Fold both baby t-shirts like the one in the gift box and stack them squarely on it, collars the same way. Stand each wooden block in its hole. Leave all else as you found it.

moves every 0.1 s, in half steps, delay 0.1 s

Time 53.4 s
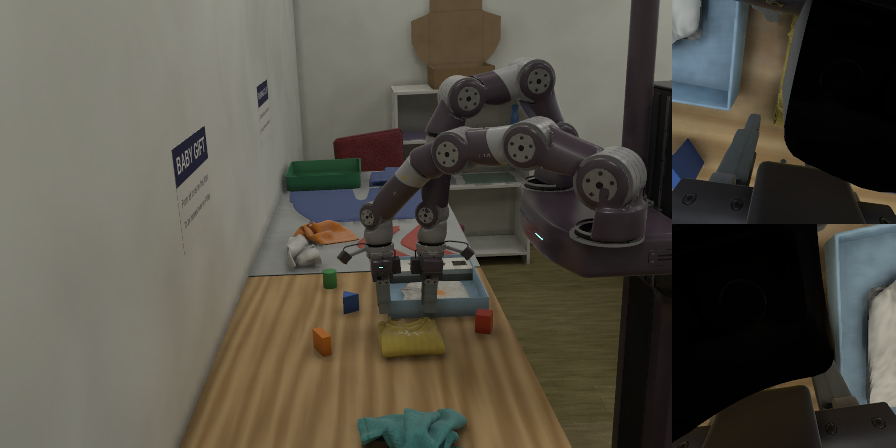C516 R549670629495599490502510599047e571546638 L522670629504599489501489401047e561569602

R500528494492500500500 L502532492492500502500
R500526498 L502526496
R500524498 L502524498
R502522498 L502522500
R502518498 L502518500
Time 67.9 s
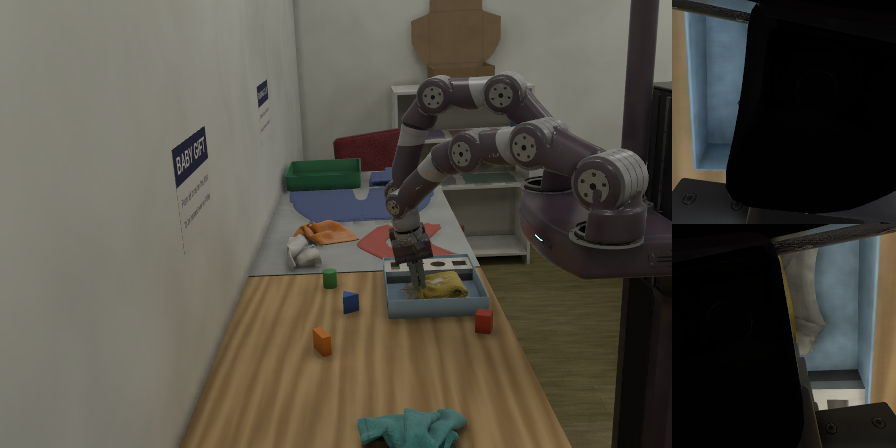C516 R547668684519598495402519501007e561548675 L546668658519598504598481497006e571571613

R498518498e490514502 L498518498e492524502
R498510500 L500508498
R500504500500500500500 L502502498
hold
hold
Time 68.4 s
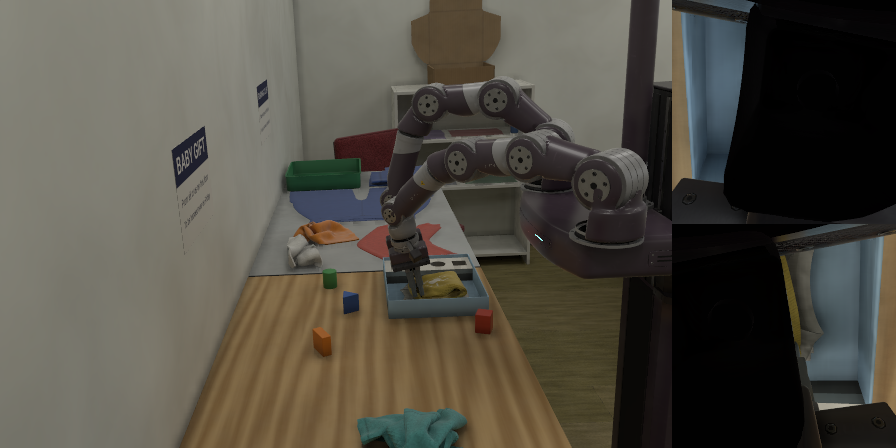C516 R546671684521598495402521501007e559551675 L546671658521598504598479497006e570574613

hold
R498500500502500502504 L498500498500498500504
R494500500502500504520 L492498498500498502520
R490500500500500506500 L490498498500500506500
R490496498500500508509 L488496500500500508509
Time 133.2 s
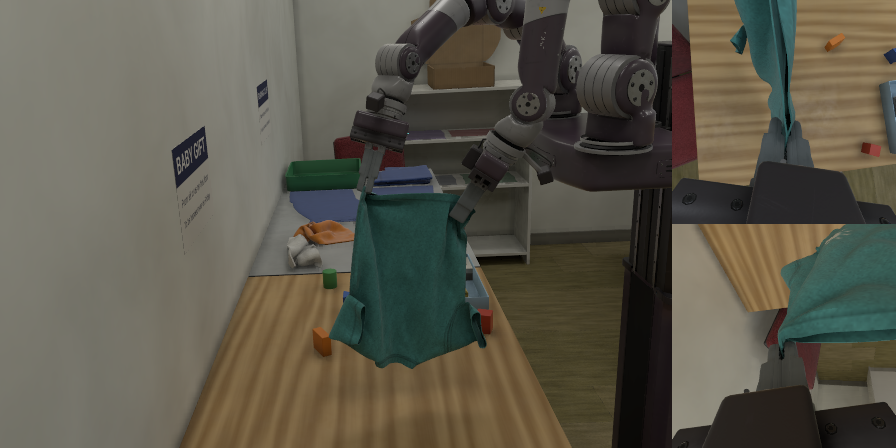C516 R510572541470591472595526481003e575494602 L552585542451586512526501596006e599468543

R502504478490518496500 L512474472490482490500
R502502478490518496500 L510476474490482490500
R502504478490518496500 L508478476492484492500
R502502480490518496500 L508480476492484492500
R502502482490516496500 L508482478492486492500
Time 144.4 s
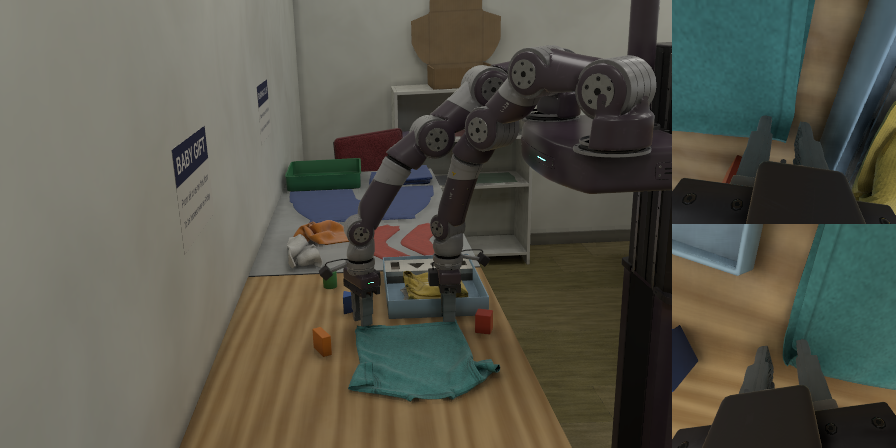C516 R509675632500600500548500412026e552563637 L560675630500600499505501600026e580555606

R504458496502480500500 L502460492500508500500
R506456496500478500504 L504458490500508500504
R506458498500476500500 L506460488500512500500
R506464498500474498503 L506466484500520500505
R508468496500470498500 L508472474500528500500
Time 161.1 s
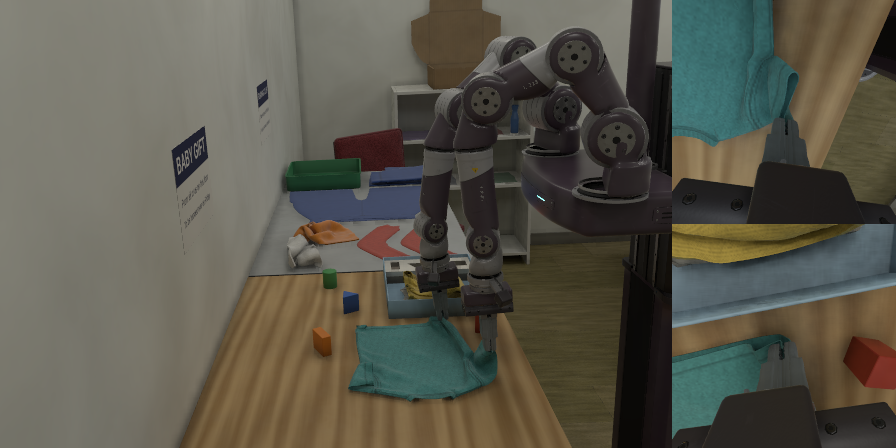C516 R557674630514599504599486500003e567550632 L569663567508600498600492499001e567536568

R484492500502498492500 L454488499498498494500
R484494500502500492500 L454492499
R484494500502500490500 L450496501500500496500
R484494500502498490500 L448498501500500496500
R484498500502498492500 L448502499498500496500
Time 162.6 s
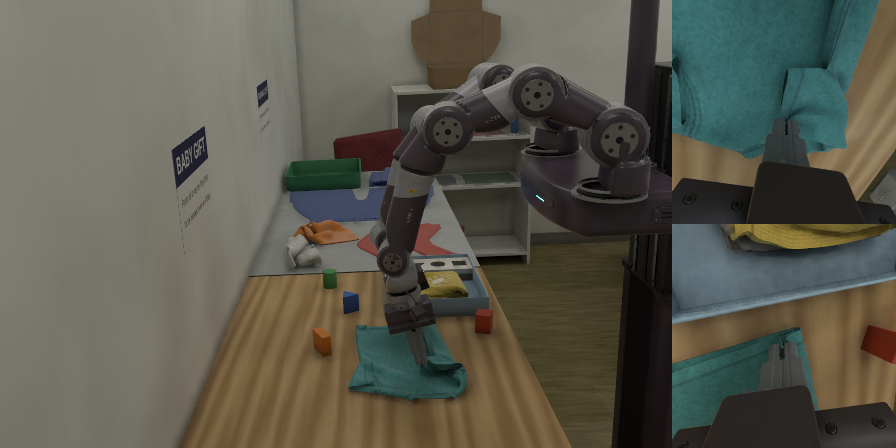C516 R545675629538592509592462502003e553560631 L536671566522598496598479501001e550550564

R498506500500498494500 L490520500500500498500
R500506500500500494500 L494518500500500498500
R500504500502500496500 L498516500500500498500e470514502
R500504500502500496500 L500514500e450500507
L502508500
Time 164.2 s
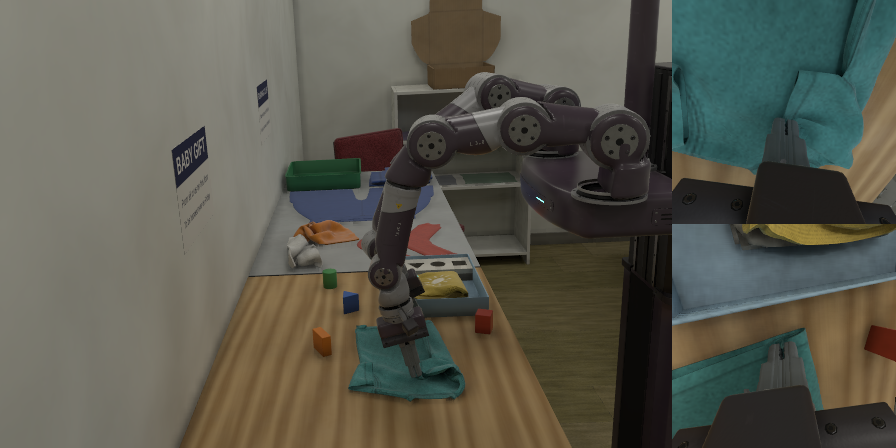C516 R544677629543590510590457502003e552565631 L534676566524597496597476501001e543554565

L492498500
R500498502 L492498500
R498498502500500500508 L492500500500500500514
R496498500 L492498500500500500510
R496498500498500500511 L492498500500500500507
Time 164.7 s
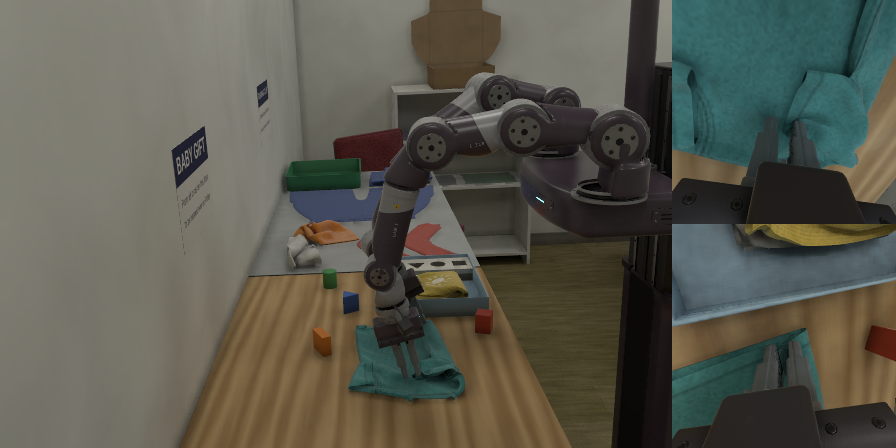C516 R543677629543590510590457502011e552565631 L531676566524597496597476501011e543555565

R494496500 L492496500
R490496500 L492496500
R488498500500500504500 L488496500500500504500
R488498500498500508500 L486498500500500506500
R486498500498500510500 L484498500500500506500
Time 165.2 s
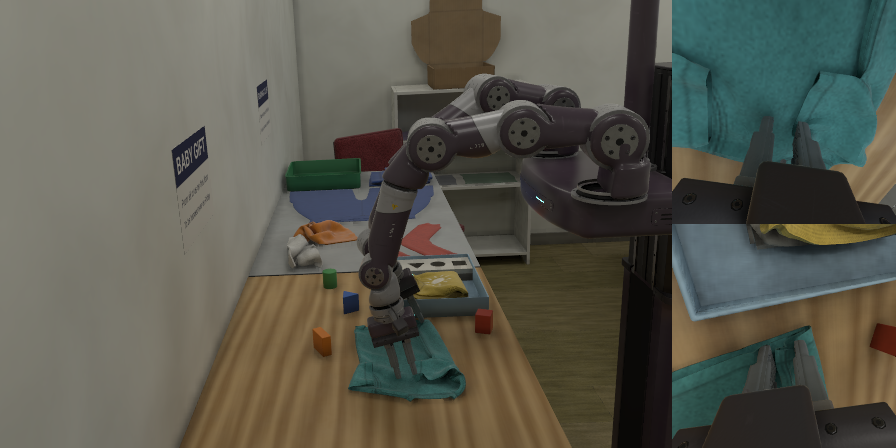C516 R540677629540591509591459503022e552565632 L528676566522597496597478501022e543556564

R484498500498500510503 L482496500502500506500
R480498500498500510503 L482496500502500506500
R478498500496500510500 L480494500500500508508
R470490498496500516500 L478488500500500510500
R464478497496502520503 L474478500502500510506
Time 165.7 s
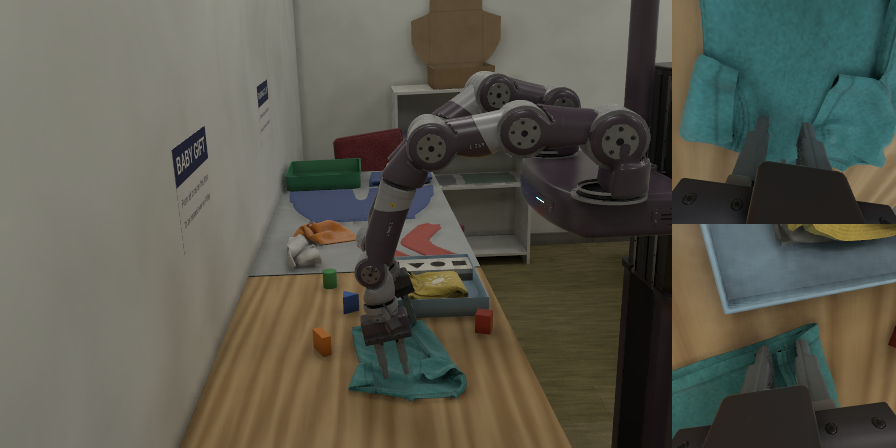C516 R534676629531595507595469503025e552562633 L522675566516599497599484501030e543555564

R456462493496502522500 L472464500502500512500
R450452491494502524500 L472456498502500512507
R448444491494502524500 L472450498502500512500
R448444491496502524504 L472450500500500512506
R454450493496502522500 L476454500500500512500
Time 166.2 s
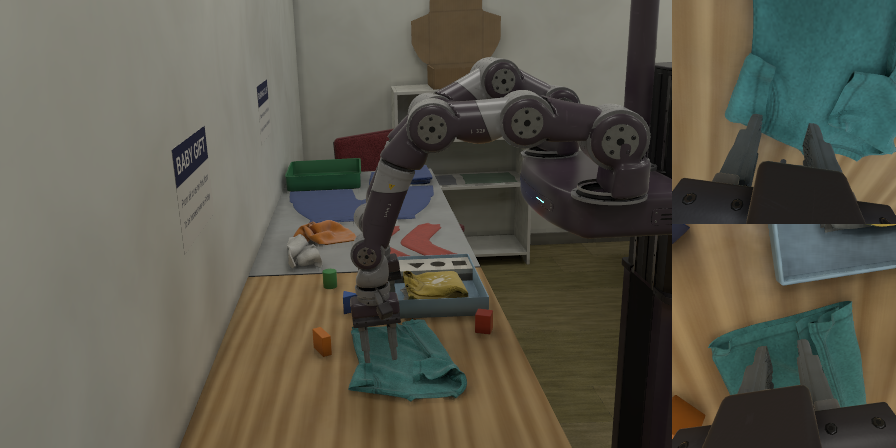C516 R520664627510600502599490502032e553549633 L514664566505600499600495501050e543544563

R466460495496502520500 L480464500502500510500
R480476496496502514500 L490480500502500506500
hold
hold
hold
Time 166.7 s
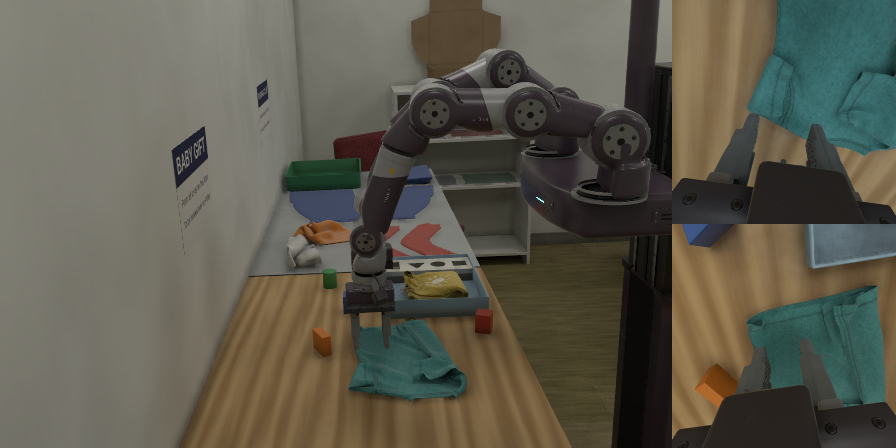C516 R515659626500600500600500501032e554544634 L511659566500600500600500501050e544540562

hold
hold
L504498500
L504498500
L504498500
hold
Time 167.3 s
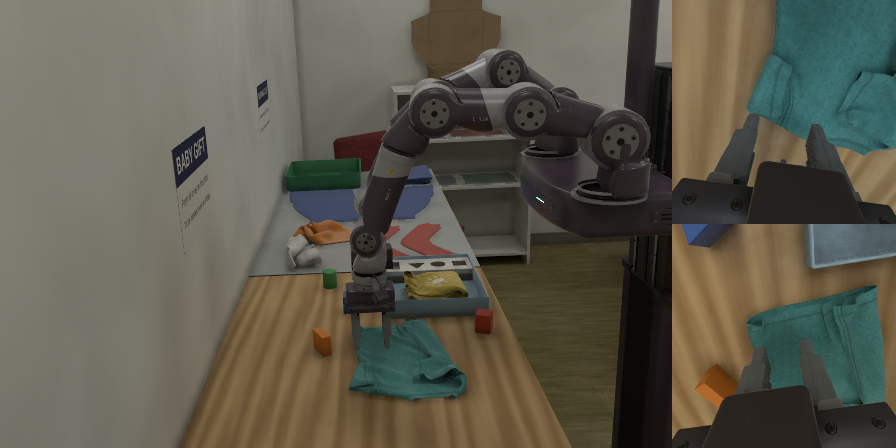C516 R515659626500600500600500501032e554544634 L512659566500600500600500501050e544540562

hold
R500500500 L500500500498516500497
R496502500500498500500 L500502498498532500496
R494504500 L500504496498538500500
R492504500 L498504496500538500500
R490504500500498500500 L498504496500538500500
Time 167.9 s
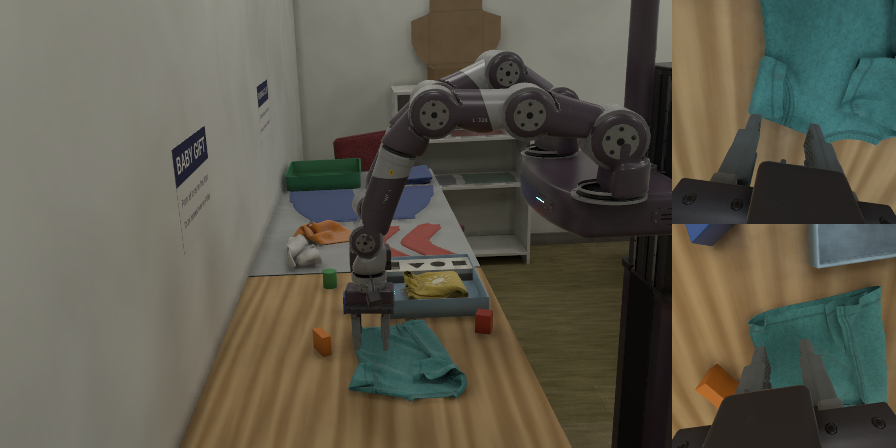C516 R514660626500600500600500502032e553546634 L511660565501600499598499479046e544541562

R488504502 L496506494498538500495
R488506502500498500500 L496506494498538500500
R488508500 L496506494498538498500
R486508500500498502500 L496508494498538500500
R486506500500498502497 L496508494498538500496
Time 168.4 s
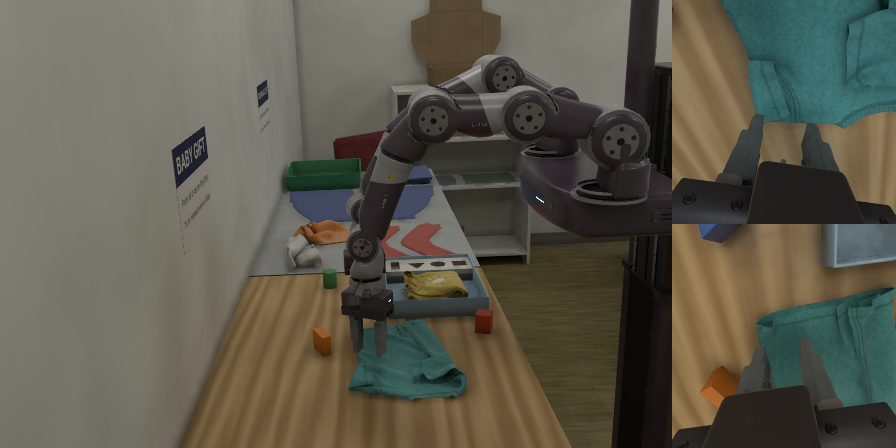C516 R510662626500600500600500504032e552550634 L510662564501600497584498446041e543544562

R486508502 L496508494498538500500
R486508502500498500500 L494510494498538500500
R486510500 L496510494500538500500
R488510500500498500500 L496510494500538500496
R490510500500498502500 L498510496498538498500
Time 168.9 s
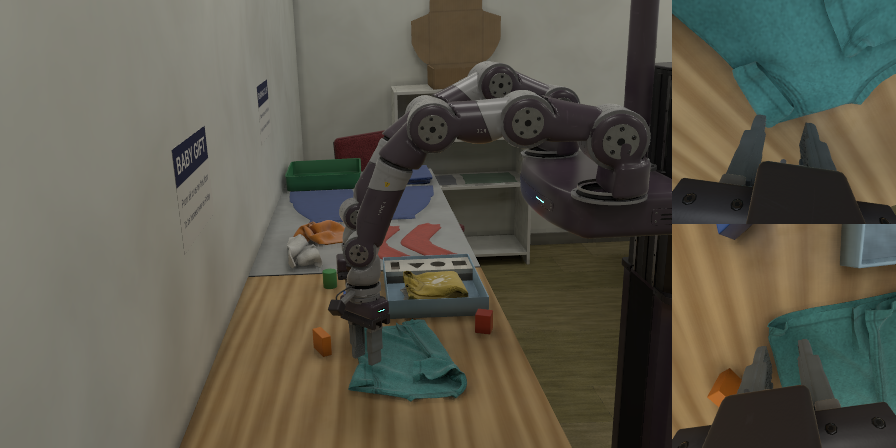C516 R506665626500600500600500505029e550555634 L508665562500600496560497420032e543547561

R490510500500498502500 L498512496498538498500
R492512500 L496510496498538500500
R494512500500498500500 L498512496498538500495
R496512500 L500512498500538500500
R498514502500498502500 L500512500500536500500
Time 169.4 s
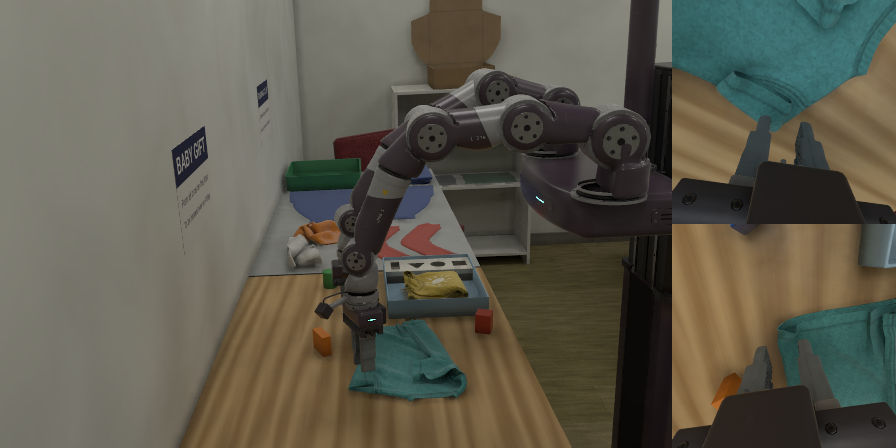C516 R503669626500600500600500507029e550560634 L507669561500600495528495404028e543551561

R500516502500498502500 L502516500500522500500
R502518500 L502518500
R502522500 L502520500
R502526500 L502520500
R504524500 L502518500
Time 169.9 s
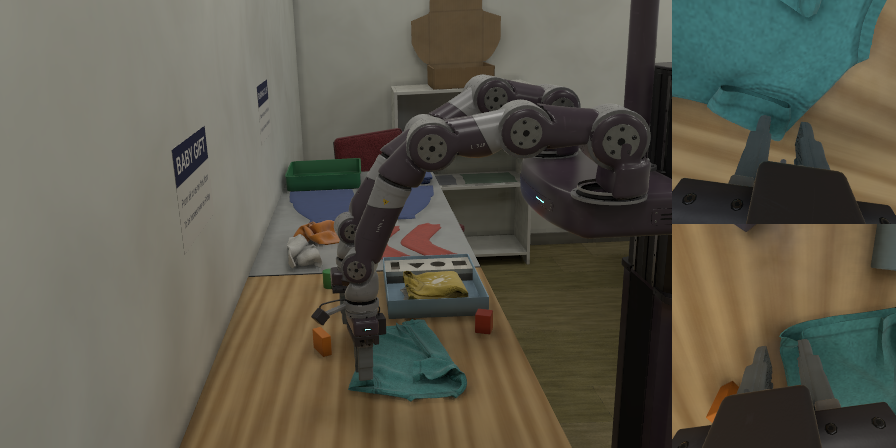C516 R503674626500600500600500508029e550566634 L507674561500600495515495401028e543557561

R502516500 L502514500
R502508500 L502508500
hold
hold
hold
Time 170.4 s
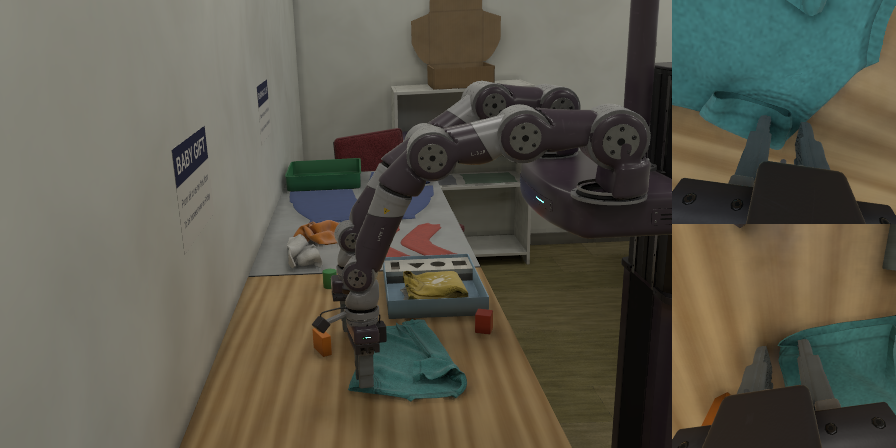C516 R503678626500600500600500508029e550569634 L507677561500600495515495401028e543559561

hold
R502502500 L502500502
R502504500 L502504502
R504506500 L504508502
R504508500 L504508502
R502508498 L502506502
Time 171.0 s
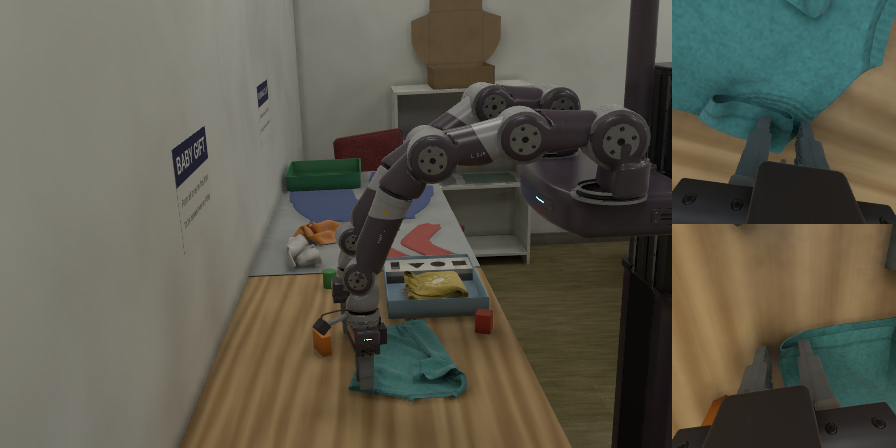C516 R503680626500600500600500508029e550571634 L507679561500600495515495401028e543561561

R502504498 L502504502
hold
R504502502500500500494 L502500500500500500495
hold
R504502500500500500495 L502498502498500500490
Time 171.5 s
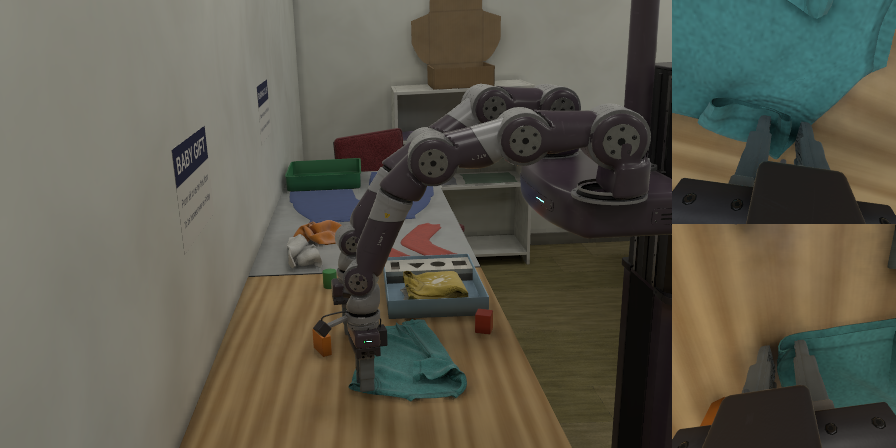C516 R503680626500600500600500508023e550571634 L507679562500600495515495401023e543561561

R506502500 L500498504
R510502502500500500494 L500500506500500500494
R512502502 L500500506
R512502502500500500494 L502498506500500502494
R514502502500500500494 L500498508500500502494
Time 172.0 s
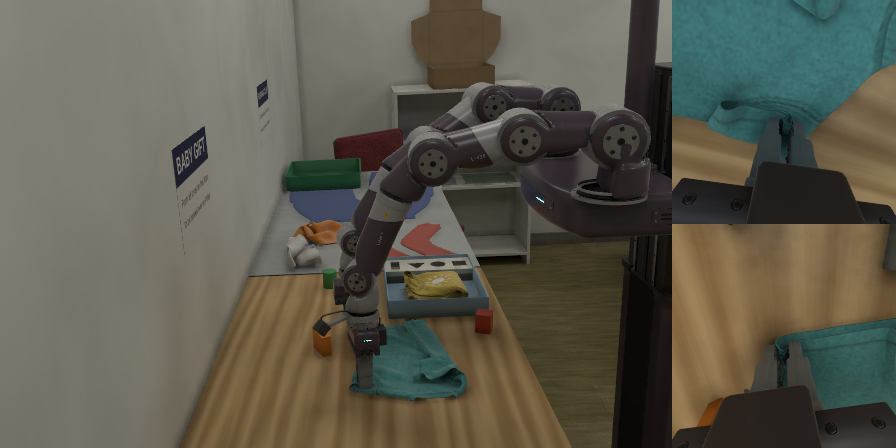C516 R505680626500600500600500508003e550570634 L507679563499600495515495401003e543562562

R514502502 L500498510
R512502502
L502498504
hold
hold
hold
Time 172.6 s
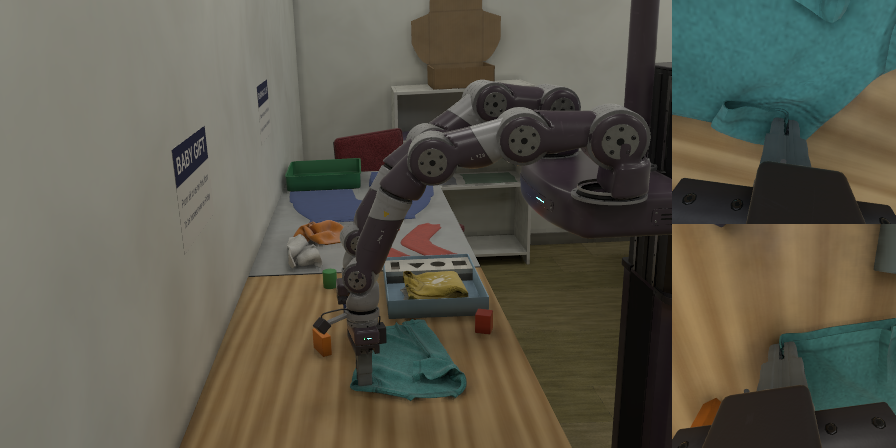C516 R506680626500600500600500508003e551569634 L507679564499600495515495401003e543562563

R506500500 L506492500
R506496500 L510484502502498500500
R504492502 L514478502
R504490502 L516474502502496500500
R502488500 L514474502
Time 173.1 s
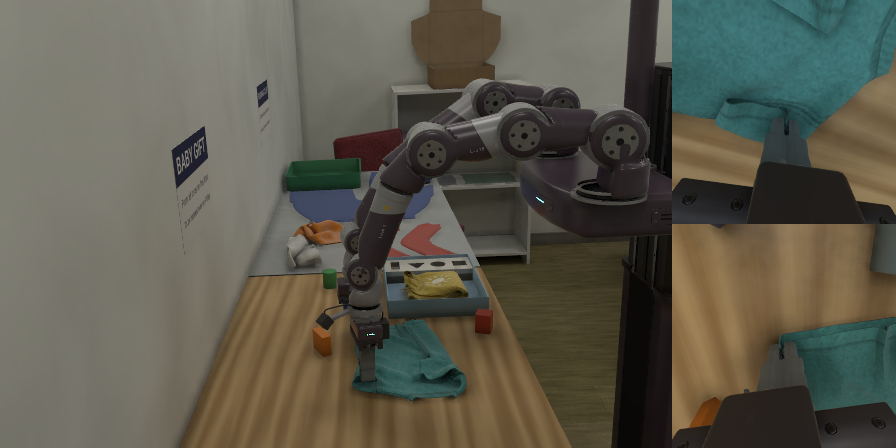C516 R507679626500600500600500508003e551568634 L509675565499600496517496402003e543556563

R502490500 L514478502500496498500
hold
hold
R502498500
hold
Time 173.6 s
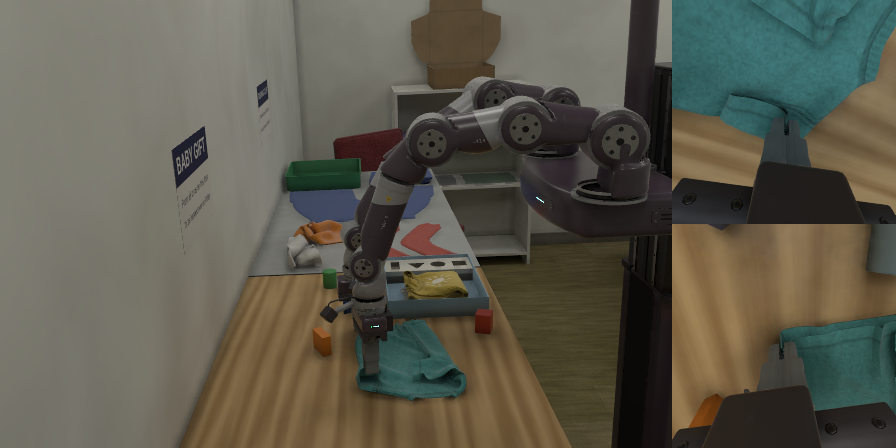C516 R507678626500600500600500508003e551567634 L511673565500600496519496402003e543553563

hold
hold
R502496500
R504496500
hold
R502498500
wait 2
R502496500500500502500 L502492500506498502500
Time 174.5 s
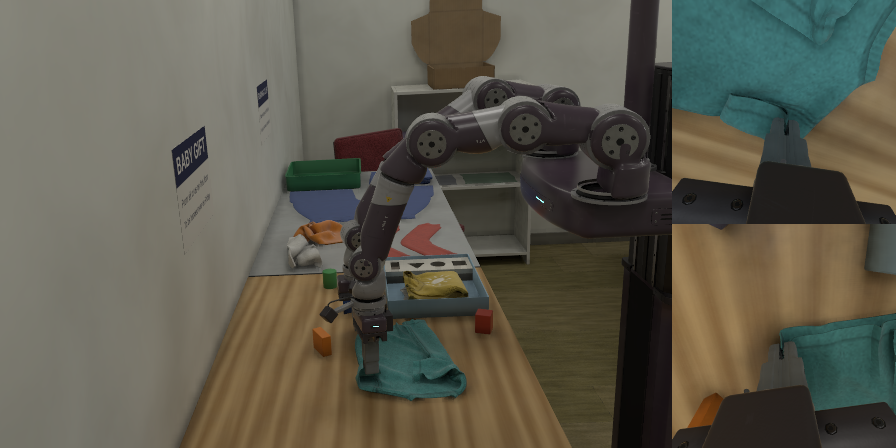C516 R507678626500600500600500508003e551566634 L511673565500600496519496402003e543553563

R502492500498500504500 L504488500508496502500
R504490500498500506500 L506486500506494502500
R506492502498500506500 L508484500502494502500
R506492502500498506500 L510482502500492502500
R506490500500498508500 L514482504500492502500
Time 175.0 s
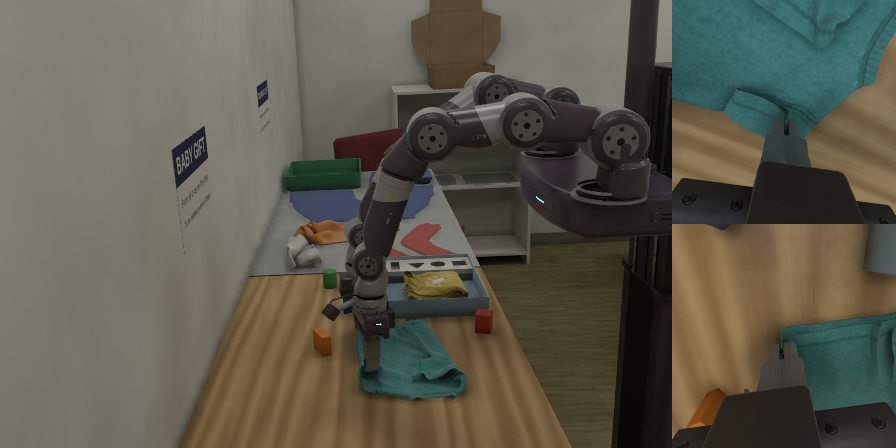C516 R507676626496600499600504508003e551563634 L512670565498600500523500403003e543549562

R510490500498500508500 L520484504502492502500
R510490502498500508500 L524482506502492504500
R512490502498500508500 L528482506500490504500
R514490502498500508500 L532486507500490502500
R516492502498498510500 L536488509500490502500
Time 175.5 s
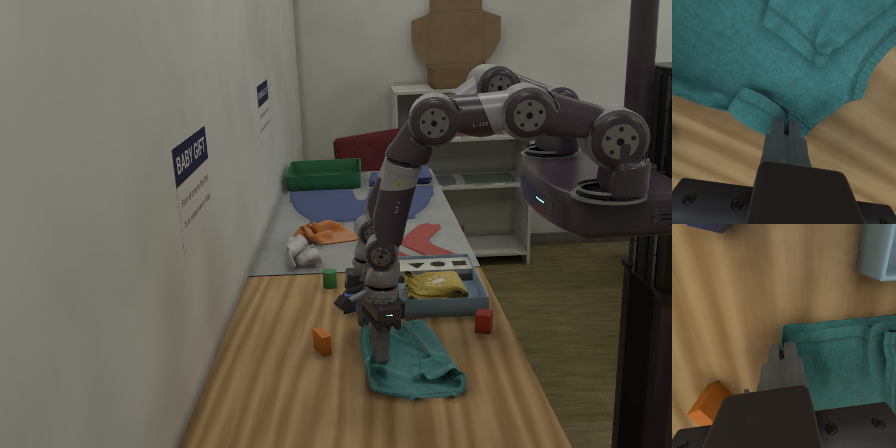C516 R509674627488599498599512509003e553557634 L517666566495600500531502405003e545542563

R516494502498498510500 L540490509502490502500
R518496502498500510500 L542492509502490502500
R520496502498500510500 L544494507500488502500
R518496500498498510500 L544498509500488504500
R520498502498498510500 L544502511502490504500
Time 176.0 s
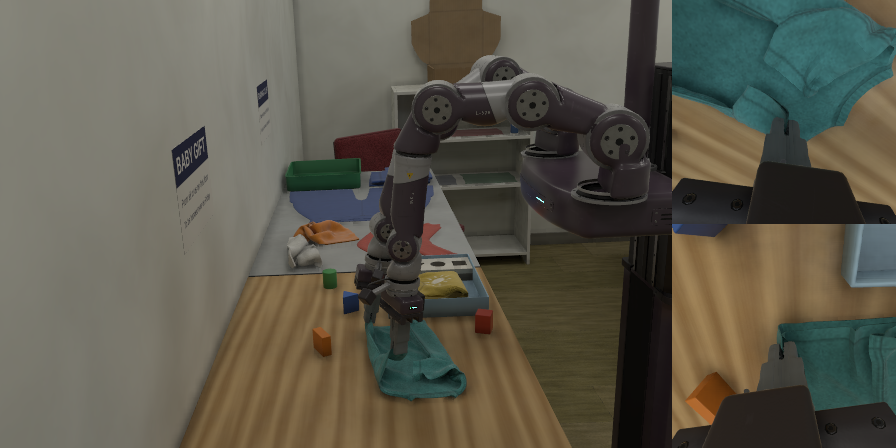C516 R514673627479598496597521509003e556553635 L527664568493600501541504409003e547538566

R520500502498500508500 L544504511500490502500
R518502502498500510500 L542508509500490502500
R514502502498500510500 L538510507502490502500
R514504502498500508500 L536512507502490502500
R512504500498498508500 L530514508502490502500
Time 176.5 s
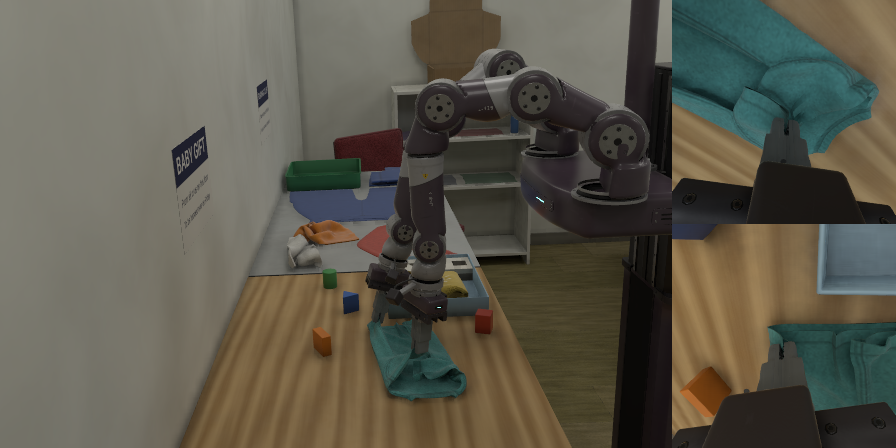C516 R518674627471595494595530509003e559553635 L538666571490599502549506413003e549539570

R512506500498498510500 L524514506502490504500
R510504500498500510500 L520514504502492504500
R508504500498500508500 L516514502502492502500
R506504500498500506500 L512514502502492502500
R504506502500500506500 L510514502502494502500
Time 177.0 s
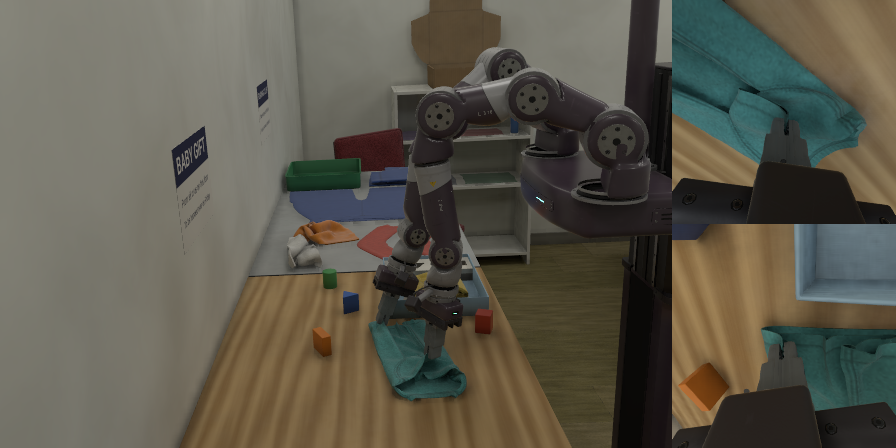C516 R520675627464593493592537510003e561555635 L543670572488599502556509417003e549544572

R502504502500500506500 L506512502502494502500
R504502500500500506500 L504508500502494502500
R502500500 L504504500e625516466
Le681526451
Le659516457
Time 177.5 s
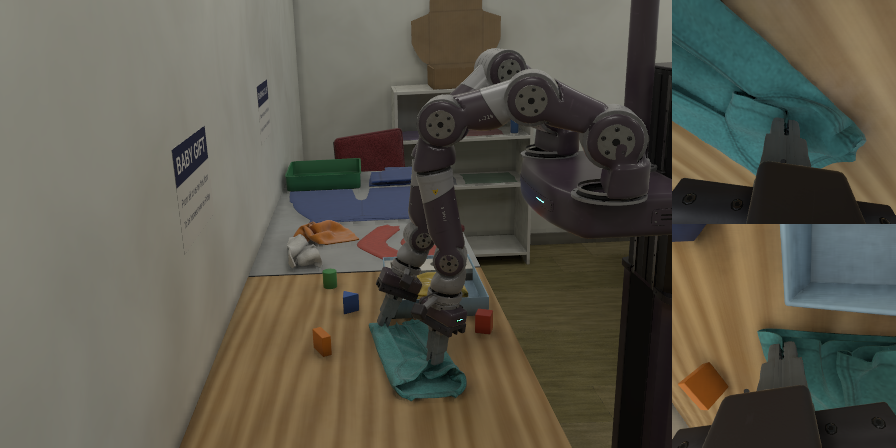C516 R520677628460591493591541510003e561557635 L543675573486599503559510420003e557548570

Le614512470
Le568518481
Le554518485
R500500500 Le554516485
L502500500e554516485
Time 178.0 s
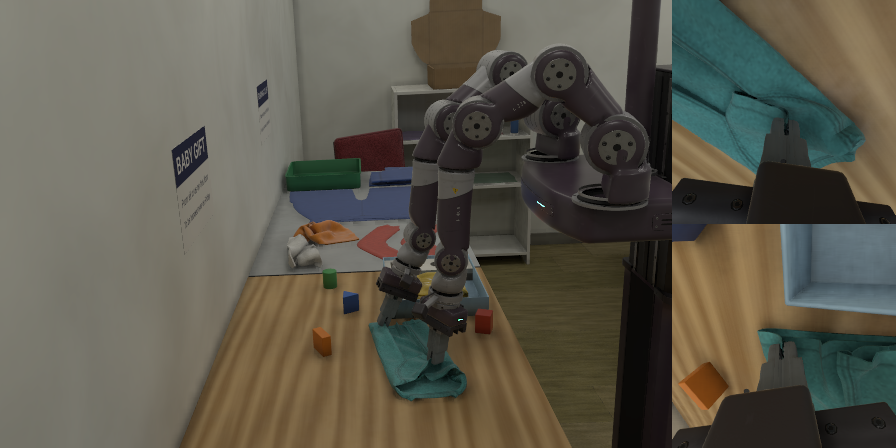C516 R520677628460591493591541510003e561557635 L544673572486599503559511420003e565547568

Le554516485
hold
hold
hold
R504498500498500500507 L502500500500500500510
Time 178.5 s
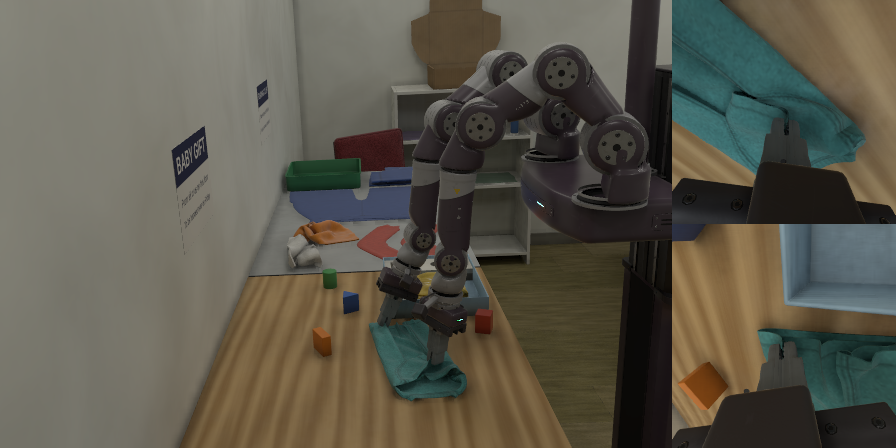C516 R520677628460591493591541510003e561557635 L544673572486599503559511420003e566548567

R508496500498500500517 L504500500500500500523
R510494502500500500500 L504500500
R510494502 L504500500
R512496500502500496500 L504498500
R516500502502500492500 L504494500498500498503
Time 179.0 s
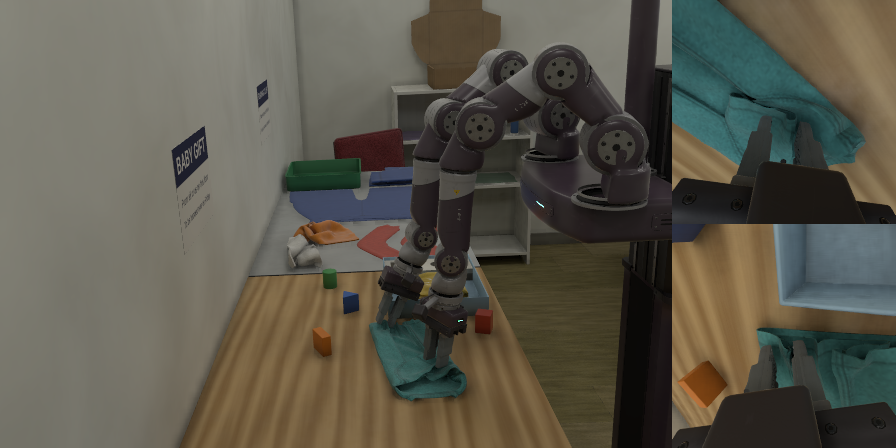C516 R522676628460591492591540510020e562555635 L545673572486599503559511420026e566548567

R516500502502500492500 L504490498498500496500
R518500502502500492500 L504486498
R518498502502500490500 L502482496500500498500
R520496500502498490504 L502480494500500496505
R522486498504488486500 L496476490498506494500
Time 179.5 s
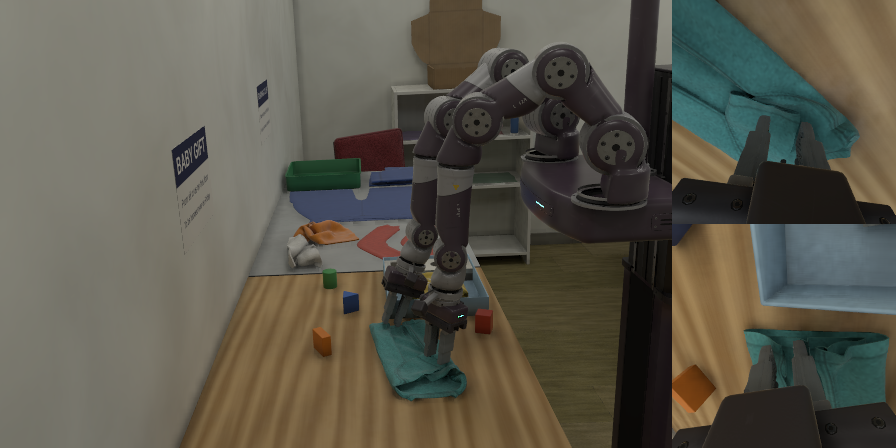C516 R526676628468595494594532510020e562554635 L545670572489599502559508420034e565544567

R524472496508478484506 L490472484496512492503
R526454494510474482500 L480466476496516492500
R528444490508474480504 L474462472496516492503
R526444490508476482500 L472466470496514492500
R526454490508478484500 L476474472498512492500
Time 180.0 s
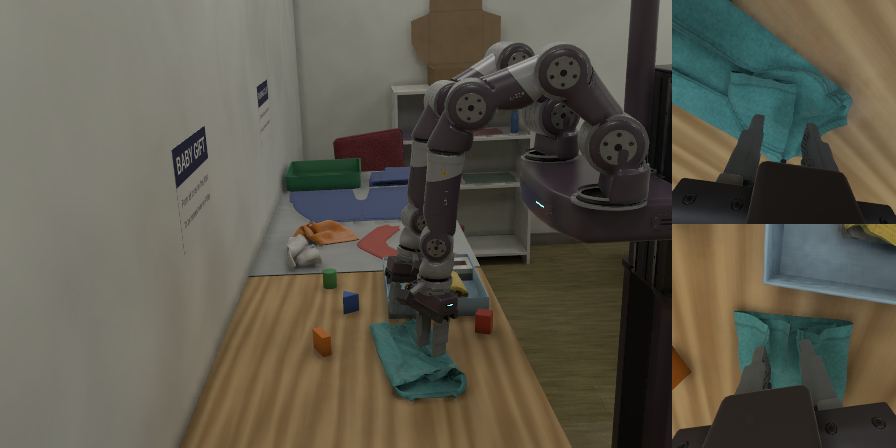C516 R533666627484599496594517531031e560540633 L540662567496600501550503413040e560536563

R528460488506476486500 L474480472498512494500
R534464481504472488500 L472482470498514494500
R540468475504468492504 L467484469500516496500
R543472469504464494500 L463486467500516496500
R545474467502464494500 L463490467500516498500
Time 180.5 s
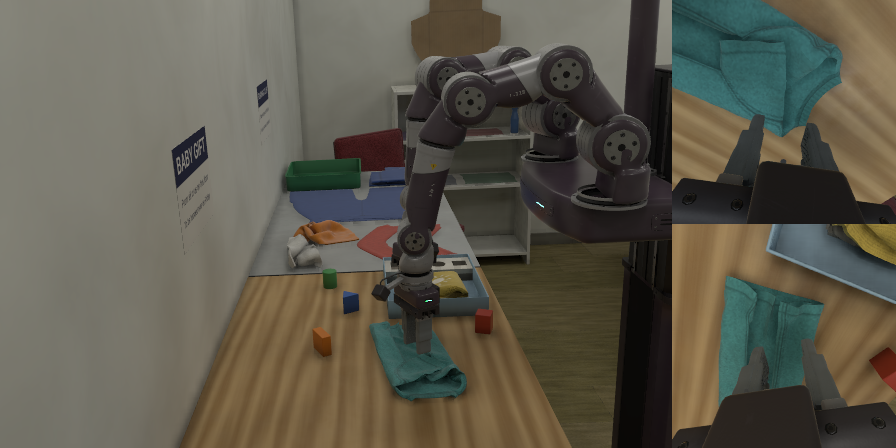C516 R540656622494600498584506554035e558529626 L532657559501600500538500408040e558535556

R545476467502464494500 L465490469500516498500
R542480471502464494504 L468490473500516498500
R536486475504464494500 L474492476500516498500
R528490484502472494500 L482494484500514498500
R518496494500486496500
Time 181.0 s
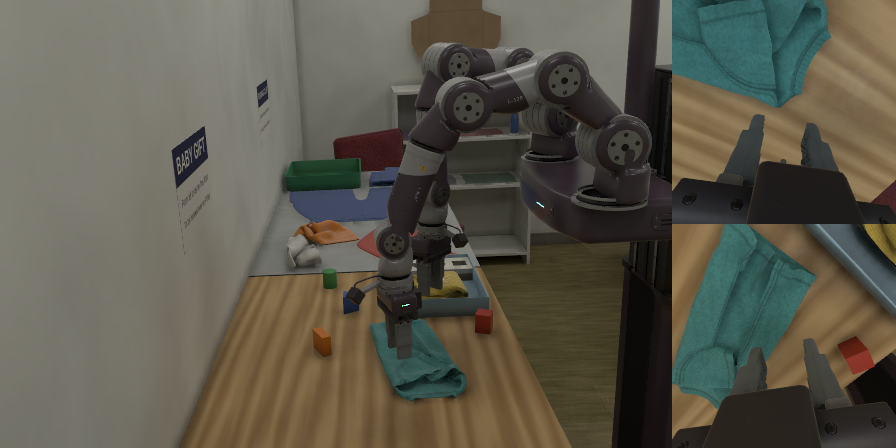C516 R549650614499600500562501578039e560523618 L523655551504600501524500403040e555537551

L500498500498502500500
R504500504500500500500 Le468484503
Le428466499
R502500502
hold
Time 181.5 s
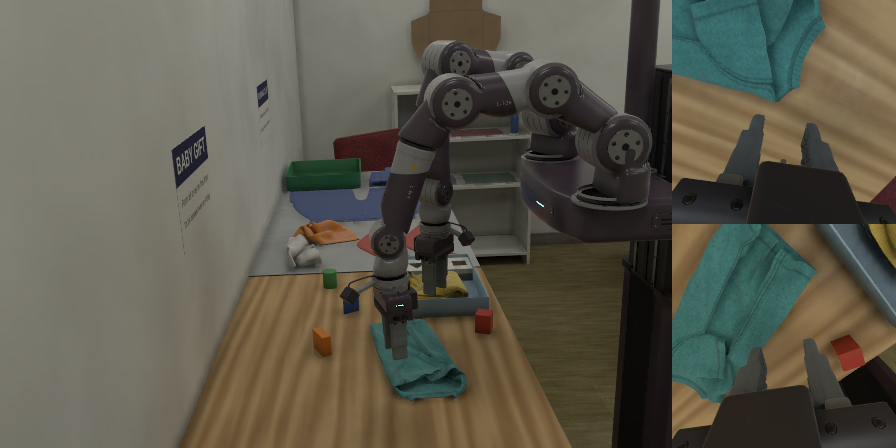C516 R550650614500600500559500581039e559523618 L523655551505600500522499402040e547533551

hold
hold
hold
hold
L498498502
